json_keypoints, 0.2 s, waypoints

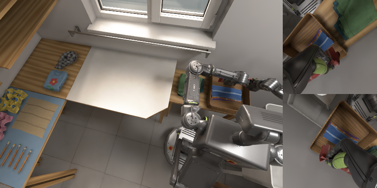R 564 -142 913, 90 11 -43, -43 -4 -90, 0, tips 14 37 125, 19 50 126, 4 51 126, -12 47 121, -27 49 109. L 539 44 913, 89 10 -44, 44 5 90, 0, tips 14 -38 125, 18 -53 126, 4 -52 126, -13 -47 122, -28 -49 110. Base. Camera -202 354 1887, 33 22 -92, 41 -91 -7
{"right": {"points": [456.5, -155.0, 964.4, 568.3, -141.7, 921.7, 559.7, -142.5, 903.7], "thumb": [13.8, 37.1, 125.2], "index": [19.2, 50.4, 125.5], "middle": [4.5, 50.6, 126.3], "ring": [-12.2, 47.4, 121.2], "little": [-27.1, 49.1, 109.5]}, "left": {"points": [431.7, 31.3, 966.2, 543.1, 44.2, 922.3, 534.4, 43.3, 904.4], "thumb": [13.7, -38.5, 125.3], "index": [17.6, -53.1, 126.2], "middle": [4.3, -52.0, 125.6], "ring": [-12.7, -47.1, 121.9], "little": [-27.6, -49.4, 109.6]}, "base": [0.0, 0.0, 0.000]}

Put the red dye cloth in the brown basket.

{"right": {"points": [479.0, -162.3, 954.5, 589.4, -147.1, 908.8, 580.3, -148.2, 891.0], "thumb": [18.5, 67.3, 112.4], "index": [19.5, 32.7, 117.8], "middle": [4.9, 41.4, 121.4], "ring": [-12.1, 47.8, 121.5], "little": [-27.5, 49.4, 109.5]}, "left": {"points": [450.4, 23.4, 956.5, 560.3, 38.2, 909.6, 551.0, 37.0, 891.9], "thumb": [18.2, -68.8, 111.8], "index": [19.7, -34.1, 118.5], "middle": [4.7, -44.1, 121.8], "ring": [-12.6, -46.9, 121.8]}}
